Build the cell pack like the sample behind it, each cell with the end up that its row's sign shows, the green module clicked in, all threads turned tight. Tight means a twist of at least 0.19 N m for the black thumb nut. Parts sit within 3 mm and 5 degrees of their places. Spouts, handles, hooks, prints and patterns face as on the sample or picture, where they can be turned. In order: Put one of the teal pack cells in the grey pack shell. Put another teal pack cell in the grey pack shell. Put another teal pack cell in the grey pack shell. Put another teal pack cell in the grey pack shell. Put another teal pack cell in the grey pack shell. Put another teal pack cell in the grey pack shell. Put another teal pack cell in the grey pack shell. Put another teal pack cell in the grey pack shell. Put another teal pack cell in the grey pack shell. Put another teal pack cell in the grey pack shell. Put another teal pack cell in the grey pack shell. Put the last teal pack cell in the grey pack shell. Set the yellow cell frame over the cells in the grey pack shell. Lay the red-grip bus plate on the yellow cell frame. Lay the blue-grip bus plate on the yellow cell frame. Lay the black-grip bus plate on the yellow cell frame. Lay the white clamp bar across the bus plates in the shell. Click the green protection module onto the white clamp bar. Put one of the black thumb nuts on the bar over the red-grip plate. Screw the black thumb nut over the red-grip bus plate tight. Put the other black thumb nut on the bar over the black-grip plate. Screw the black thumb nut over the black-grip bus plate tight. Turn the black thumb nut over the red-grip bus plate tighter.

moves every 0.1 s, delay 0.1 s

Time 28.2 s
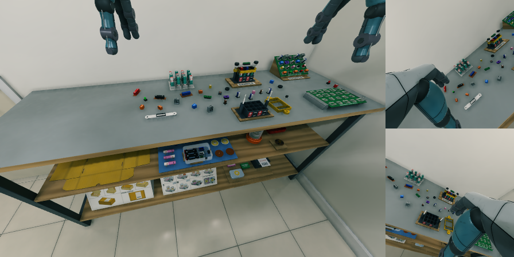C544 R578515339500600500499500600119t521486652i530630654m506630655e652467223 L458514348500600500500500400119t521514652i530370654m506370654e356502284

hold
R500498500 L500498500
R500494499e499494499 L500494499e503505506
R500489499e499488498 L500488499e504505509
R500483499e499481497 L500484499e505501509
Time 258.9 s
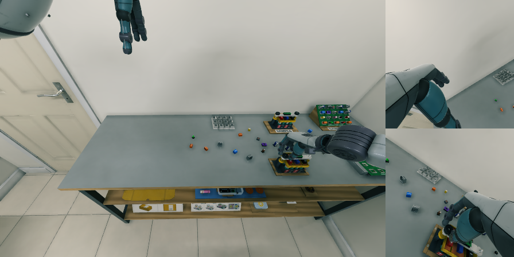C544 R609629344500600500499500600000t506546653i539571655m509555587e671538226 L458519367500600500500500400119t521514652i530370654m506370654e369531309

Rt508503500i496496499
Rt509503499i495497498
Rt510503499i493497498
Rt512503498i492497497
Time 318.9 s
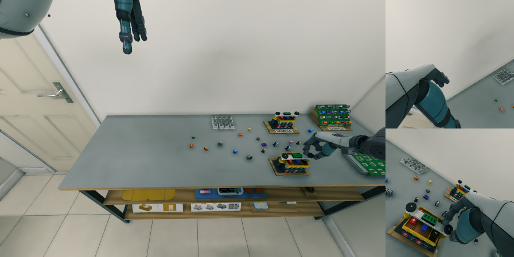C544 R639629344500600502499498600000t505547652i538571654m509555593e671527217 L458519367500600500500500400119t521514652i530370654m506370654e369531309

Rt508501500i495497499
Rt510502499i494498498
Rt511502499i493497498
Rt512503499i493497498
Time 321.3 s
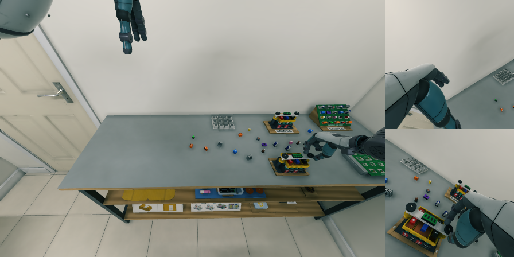C544 R639629344500600502499498600004t510541653i532576655m509555593e671527217 L458519367500600500500500400119t521514652i530370654m506370654e369531309

Rt511505498i493494498
Rt510506498
Rt504497500i497502500
Rt501495500i499505500
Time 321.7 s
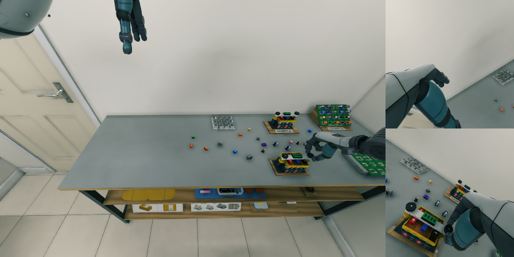C544 R639629344500600502499498600008t520538653i523579654m509555593e671527217 L458519367500600500500500400119t521514652i530370654m506370654e369531309

Rt500494500i501505500
Rt495497500i505503500
Rt488502500i512498500
Rt483507500i516493500
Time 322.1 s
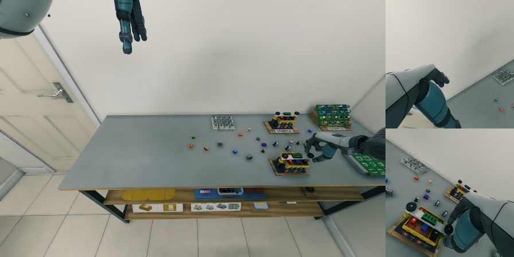C544 R639629344500600502499498600016t518533653i526584655m509555593e671527217 L458519367500600500500500400119t521514652i530370654m506370654e369531309

Rt485510500i514491500
Rt493510500i506491500
Rt502510500i499491499
Rt507510499i494490498
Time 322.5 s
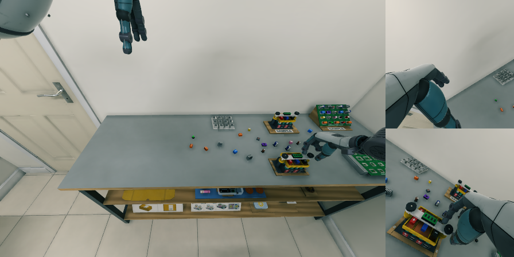C544 R639629344500600502499498600001t502543653i541574655m509555593e671527217 L458519367500600500500500400119t521514652i530370654m506370654e369531309

Rt509506500i495493498
Rt507503500i496495499
Rt508502499i496496498
Rt509502499i495497498
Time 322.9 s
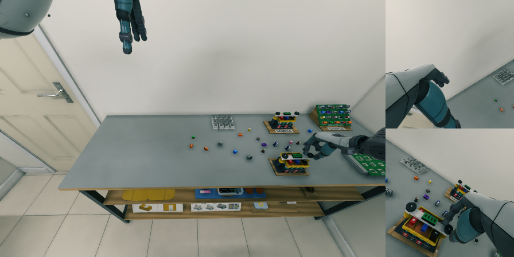C544 R639629344500600502499498600000t506546653i538572655m509555593e671527217 L458519367500600500500500400119t521514652i530370654m506370654e369531309

Rt510502499i493497498
Rt511502499i493497498
Rt511503499i492496498
Rt511505498i493495498
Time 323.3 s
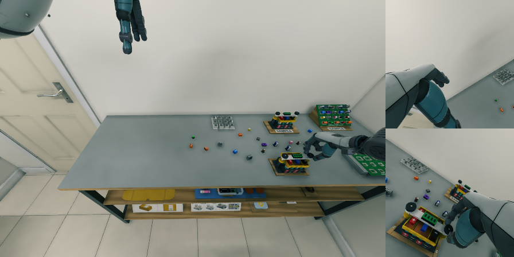C544 R639629344500600502499498600005t513541653i531577655m509555593e671527217 L458519367500600500500500400119t521514652i530370654m506370654e369531309

Rt509506498i494494498
Rt504498500i496501500
Rt502496500i498504500
Rt501495500i500505500
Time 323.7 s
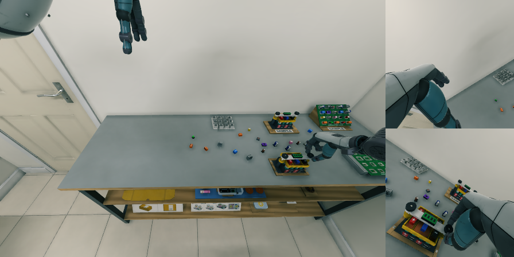C544 R639629344500600502499498600010t519537653i523580655m509555593e671527217 L458519367500600500500500400119t521514652i530370654m506370654e369531309

Rt498496500i503504500
Rt491499500i509500500
Rt485505500i515495500
Rt483509500i515491500
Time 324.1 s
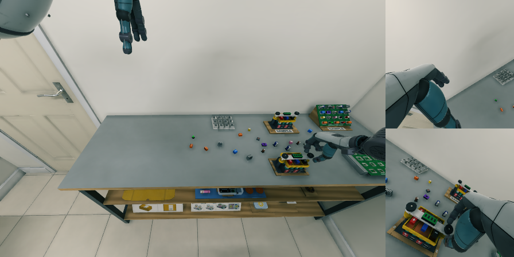C544 R639629344500600502499498600015t515533653i529583655m509555593e671527217 L458519367500600500500500400119t521514652i530370654m506370654e369531309

Rt490510499i510491499
Rt499510499i502491499
Rt506510499i496491498
Rt508509499i494491498
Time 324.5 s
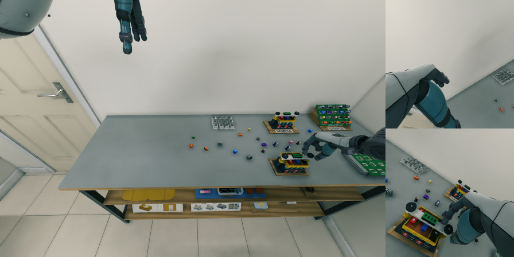C544 R639629344500600502499498600000t503545653i541572654m509555593e671527217 L458519367500600500500500400119t521514652i530370654m506370654e369531309

Rt507504500i496495499
Rt507503500i496496499
Rt508502500i495497498
Rt509502499i494497498
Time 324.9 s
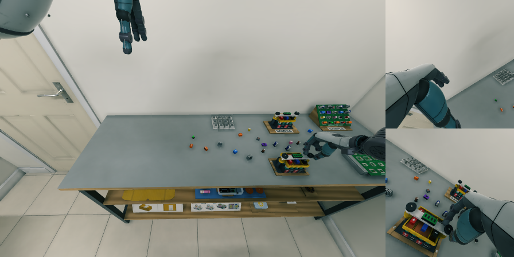C544 R639629344500600502499498600000t507545653i537572655m509555593e671527217 L458519367500600500500500400119t521514652i530370654m506370654e369531309

Rt511502499i493497498
Rt512503498i493497498
Rt512504498i493496498
Rt510505498i493495498
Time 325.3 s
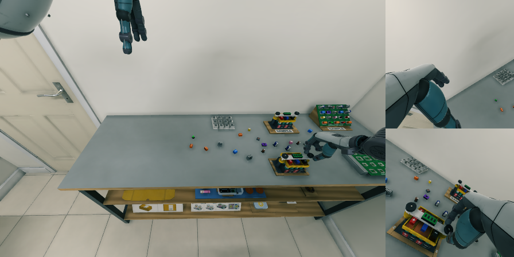C544 R639629344500600502499498600006t514540653i530578655m509555593e671527217 L458519367500600500500500400119t521514652i530370654m506370654e369531309

Rt508506498
Rt503497500i497502500
Rt501495500i499505500
Rt499495500i501505500
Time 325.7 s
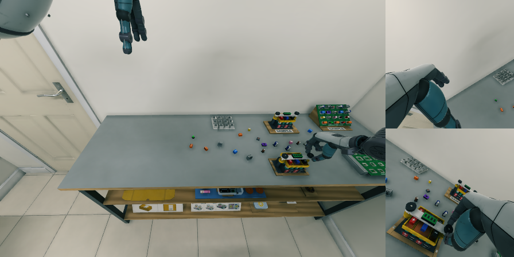C544 R639629344500600502499498600010t520537653i523580655m509555593e671527217 L458519367500600500500500400119t521514652i530370654m506370654e369531309

R500500500t494498500i507502500
Rt487503500i513497500
Rt483508500i516492500
Rt487510500i512491500
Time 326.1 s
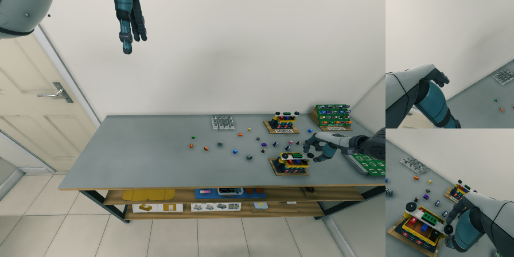C544 R639629344500600502499498600013t511535653i533582655m509555593e671527218 L458519367500600500500500400119t521514652i530370654m506370654e369531309

Rt495510500i505492499
Rt503510499i498491498
Rt508509499i495491498
Rt508505500i495494499
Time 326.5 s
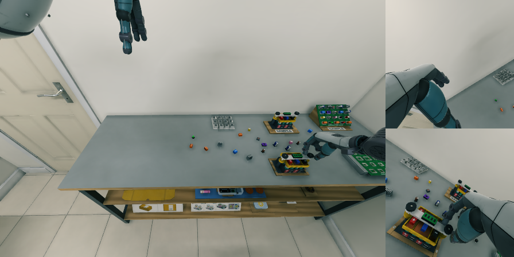C544 R639629344500600502499498600000t504547653i540571654m509555593e671527218 L458519367500600500500500400119t521514652i530370654m506370654e369531309

Rt507502500i496496499
Rt507502500i495497499
Rt509502499i495497498
Rt510502499i493498498
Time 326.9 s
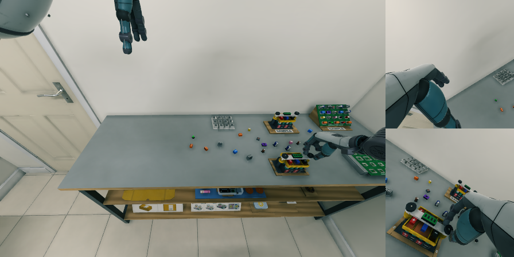C544 R639629344500600502499498600000t507545653i536573655m509555593e671527217 L458519367500600500500500400119t521514652i530370654m506370654e369531309

Rt511502499i493497498
Rt512503499i493496498
Rt511505498i493495498
Rt510506498
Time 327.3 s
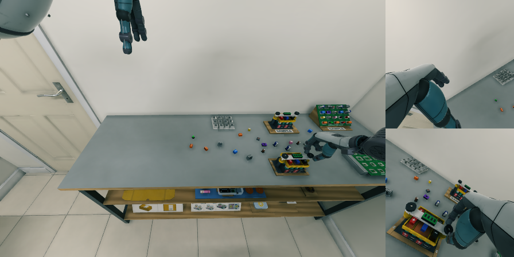C544 R639629344500600502499498600007t515539653i528578655m509555593e671527217 L458519367500600500500500400119t521514652i530370654m506370654e369531309

Rt505498500i496502500
Rt503495500i499504500
Rt501495500i500505500
Rt496497500i504503500
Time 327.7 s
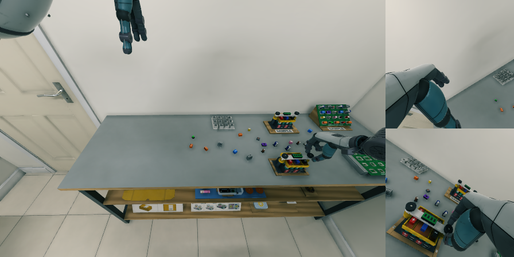C544 R639629344500600502499498600012t520536653i523582655m509555593e671527217 L458519367500600500500500400119t521514652i530370654m506370654e369531309

Rt489501500i510499500
Rt484506500i515494500
Rt485509500i515491500
Rt491510499i508491499
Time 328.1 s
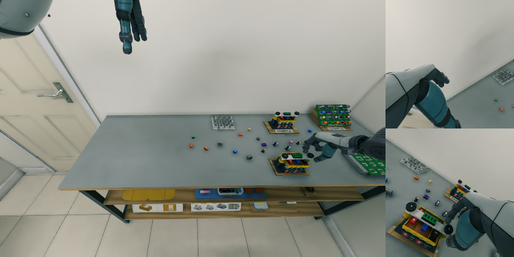C544 R639629344500600502499498600011t508536653i536580655m509555593e671527217 L458519367500600500500500400119t521514652i530370654m506370654e369531309

Rt500510499i501491499
Rt506510499i495491498
Rt508508499i495492498
Rt507503500i496496499
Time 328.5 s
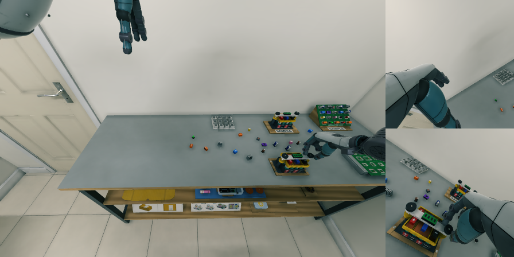C544 R639629344500600502499498600000t505547653i539571654m509555593e671527218 L458519367500600500500500400119t521514652i530370654m506370654e369531309

Rt507502500i496496499
Rt508502500i496497498
Rt508502500i495497498
Rt509502499i494497498
